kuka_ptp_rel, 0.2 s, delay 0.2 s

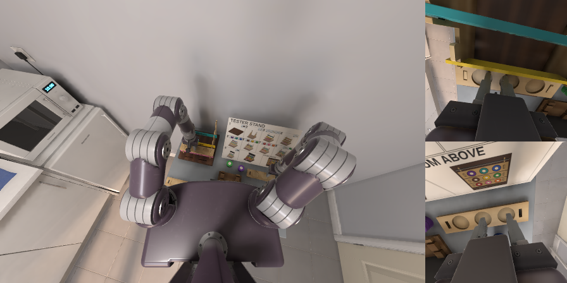R joints 42 37 69 74 -20 0 -9, 270 -375 44, 1 -1 -100, -23 -97 0, 44. L joints -8 53 33 78 0 15 -5, 448 133 79, -1 0 -100, -22 -98 0, 25. Torso joints 864. Base. Head 0 60. Camera 10 -1 923, 50 0 -87, 0 -100 0

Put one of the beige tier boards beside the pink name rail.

L: GRIP(39.8)
